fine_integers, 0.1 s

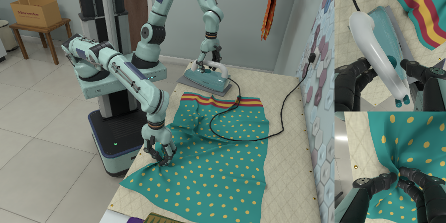R 793 -89 729, 1 0 -100, 71 71 1, 0, tips 0 4 172, 15 28 177, -15 22 177. L 390 408 817, 0 0 -100, 11 -99 0, 46, tips 0 35 176, 15 -34 178, -15 -33 178. Camera 1409 -350 1492, -70 35 -62, 45 89 -1
79322,-8863,72908,12039,28949,119,0,0,445,17176,1517,2793,17657,-1517,2187,17713,38987,40781,81738,31366,1665,5,4588,0,3491,17645,1517,-3370,17820,-1517,-3323,17818

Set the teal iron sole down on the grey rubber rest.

79271,-8958,72494,12063,28989,37,23,0,1940,16268,1517,1406,17241,-1517,181,17006,39084,40746,81522,31404,-527,3,4608,0,3519,17646,1517,-3359,17830,-1517,-3362,17826
